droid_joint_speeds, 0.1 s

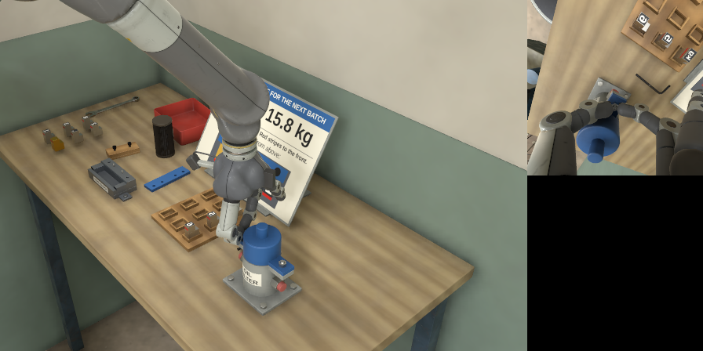R joints 54 56 29 92 -50 48 -45, 553 -327 102, 0 0 -100, 91 42 0, 6, tips 0 -16 159, 30 123 158, 0 13 161, -30 123 158. Torso joints 928. Base. Camera -11 -1001 818, 56 61 -56, 74 -68 0

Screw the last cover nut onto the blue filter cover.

[-0.24, -0.12, -0.35, 0.03, 0.47, -0.17, 1.67, 1.00, 0.000, 0.026, -0.015, 0.000, -0.028, 0.015, 0.000, -0.036, -0.033, 0.000, -0.035, 0.035, -0.001, 0.000, 0.000, 0.00]
